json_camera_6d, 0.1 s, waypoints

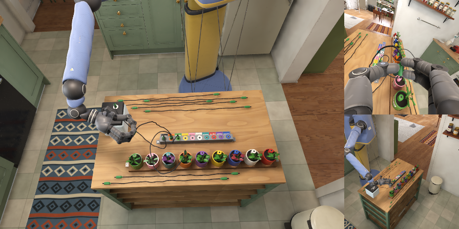R -167 78 1029, 91 36 19, -13 70 -71, 4, tips 0 -16 158, 15 7 161, -15 13 159. Base. Camera 2071, -4 -50 -87
{"arm": {"position": [-0.167, 0.078, 1.029], "rotation": [0.384, -0.622, -0.682, -0.128, 0.696, -0.707], "gripper": 0.004, "thumb": [0.000, -0.016, 0.158], "index": [0.015, 0.007, 0.161], "middle": [-0.015, 0.013, 0.159]}, "base": [0.000, 0.000, 0.000]}

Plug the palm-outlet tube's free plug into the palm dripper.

{"arm": {"position": [-0.168, 0.078, 0.947], "rotation": [0.295, -0.752, -0.590, -0.244, 0.538, -0.807], "gripper": 0.000, "thumb": [0.000, -0.005, 0.152], "index": [0.015, -0.004, 0.155], "middle": [-0.015, 0.004, 0.155]}, "base": [0.000, 0.000, 0.000]}
